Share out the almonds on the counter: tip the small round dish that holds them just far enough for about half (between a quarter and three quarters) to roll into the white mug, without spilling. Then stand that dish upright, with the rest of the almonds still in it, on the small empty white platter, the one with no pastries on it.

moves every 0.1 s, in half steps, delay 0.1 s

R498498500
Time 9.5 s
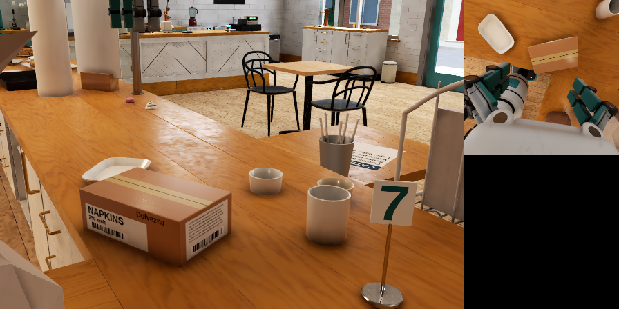C518 R453510477500600500552500415120e335423464

R498502500
R498514498e502516500
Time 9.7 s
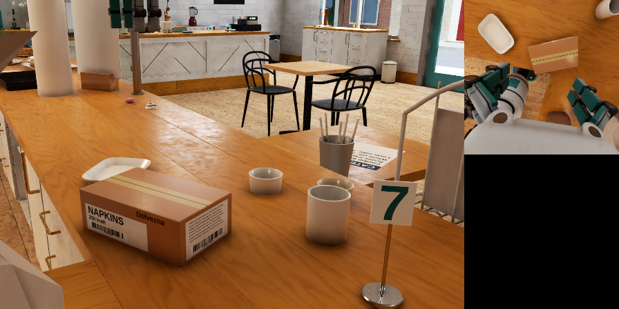C518 R453510477500600500552500415120e335423464

R498530498e500534500
R496542499e502542500
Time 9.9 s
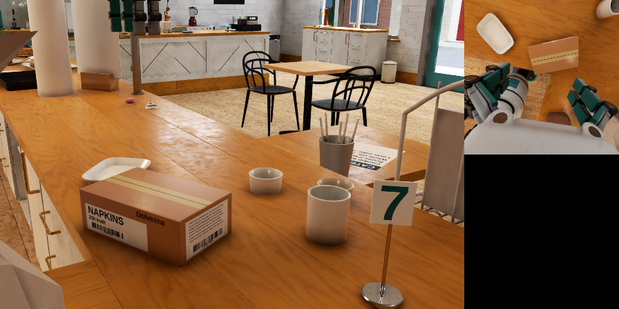C518 R453513477500600500552500415120e335424464

R496546499e502540500
R498544498e504540501
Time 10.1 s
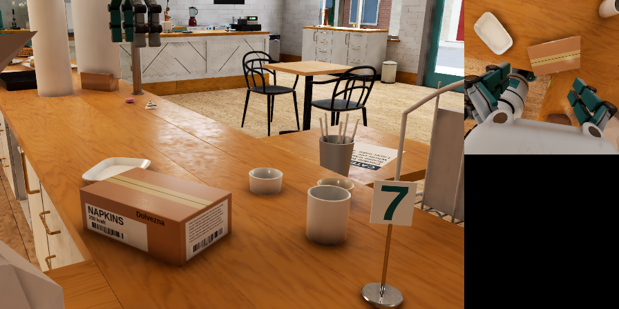C518 R453518477500600500552500415120e335429464

R498538498e502540500
R498536500e502540500
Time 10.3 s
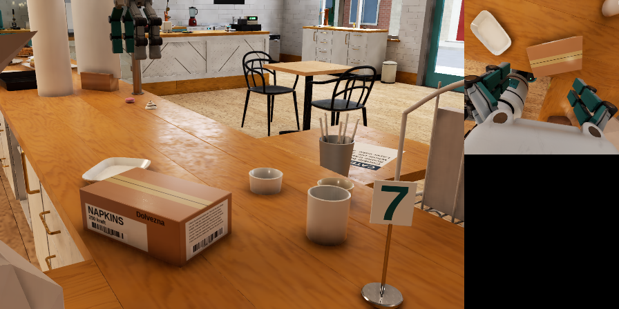C518 R453524477500600500552500415120e335434464

R498536500e502540500
R498538500e502540500
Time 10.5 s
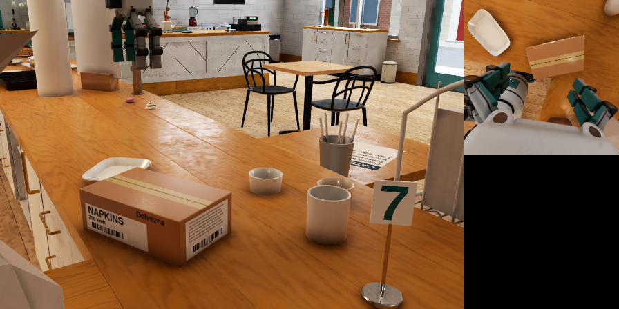C518 R453528477500600500552500415120e335438464

R498536498e500540500
R498526498e498540500
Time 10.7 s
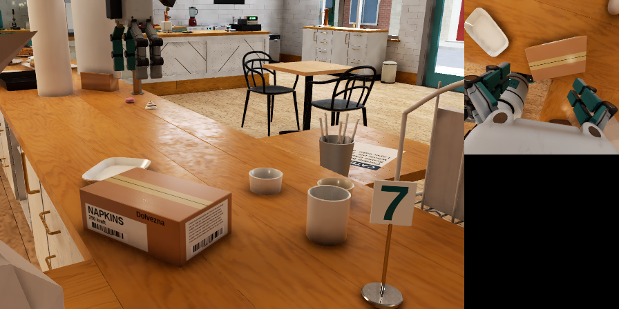C518 R453533477500600500552500415120e335443464

R496512499e498526500
R496502499
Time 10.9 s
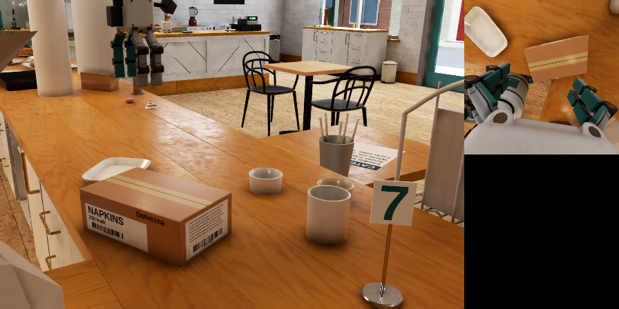C518 R453535477500600500552500415120e335447464

hold
hold
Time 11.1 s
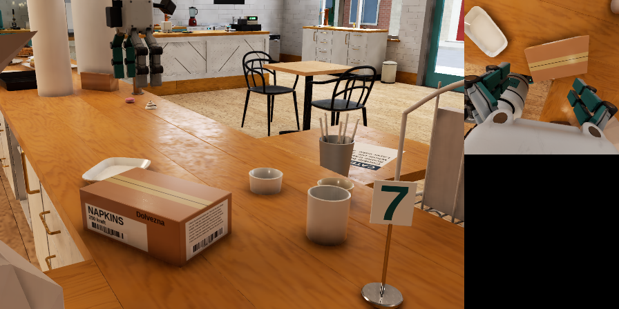C518 R452535477500600500552500415120e335448464

hold
R526506502503498496500
